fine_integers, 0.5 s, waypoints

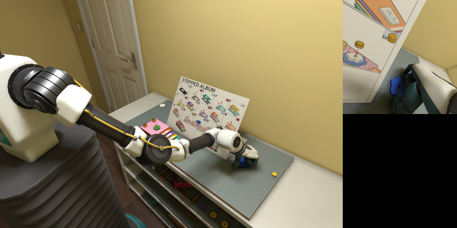R 431 -652 817, 0 0 -100, 74 -68 0, 36, tips 15 11 112, 16 81 112, 6 44 74, -10 40 66, -21 39 60. Base. Camera -280 -699 1558, 73 41 -56, 44 -89 -8
43141,-65178,81719,28750,12622,-51,3612,1531,1126,11173,1558,8096,11243,637,4381,7432,-981,4039,6607,-2131,3878,5959,0,0,0

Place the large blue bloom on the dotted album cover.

43113,-65161,80931,28786,12629,79,1669,1480,1903,11055,1589,7322,10911,637,4381,7132,-980,4039,6307,-2031,3878,5659,-18,22,-1
